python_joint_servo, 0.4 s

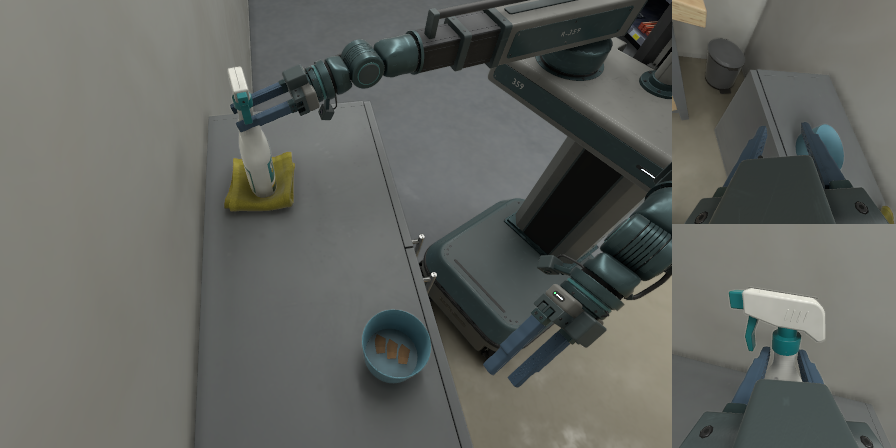R joints 14 56 59 2 -12 -2, 777 -352 200, 95 -23 -21, -24 -97 0, 40. L joints 5 3 29 0 -38 53, 668 226 102, 78 7 -62, 55 -55 63, 50. Torso joints 611. Camera 941 200 681, -31 -46 -84, -83 56 0
right.servo_j([0.248, 0.056, 0.059, 0.043, -0.208, -0.043])
right.gripper.move(0.040)
left.servo_j([0.092, 0.003, 0.029, 0.002, -0.667, 0.930])
left.gripper.move(0.050)
torso.move(0.611)

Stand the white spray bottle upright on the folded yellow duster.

right.servo_j([0.248, 0.053, 0.056, 0.042, -0.210, -0.041])
right.gripper.move(0.052)
